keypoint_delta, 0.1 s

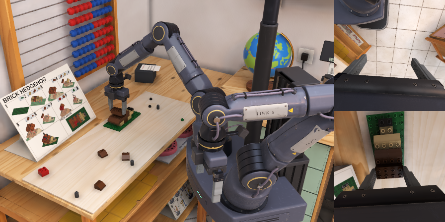R -222 937 1629, 0 100 0, 88 0 -48, 62. L 119 683 805, 0 100 0, 26 0 -97, 110. Base. Camera 1021, 1 50 87, 100 -1 0

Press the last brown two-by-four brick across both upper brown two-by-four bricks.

R501505502508500496491500505 L500500500500500499500500499 B500500500
